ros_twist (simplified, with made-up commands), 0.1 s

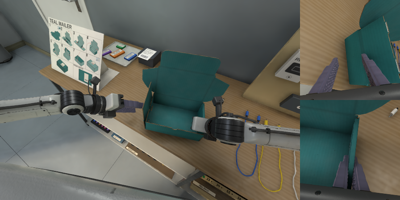R 450 -162 23, 51 0 -86, -5 -100 -2, 9. L 454 123 80, 47 -62 -63, -3 -72 69, 60. Base. Head 10 52. Camera 143 13 553, 61 11 -79, 17 -98 0

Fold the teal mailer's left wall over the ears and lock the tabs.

right_twist: {linear: {x: 0.000, y: 0.000, z: 0.000}, angular: {x: 0.00, y: 0.00, z: 0.00}}
right_gripper: {position: 0.000}
left_twist: {linear: {x: -0.011, y: -0.074, z: 0.043}, angular: {x: -0.04, y: 0.00, z: 0.02}}
left_gripper: {position: 0.056}
cmd_vel: {linear: {x: 0.000, y: 0.000}, angular: {z: 0.00}}
head: {pan: 0.00, tilt: 0.00}
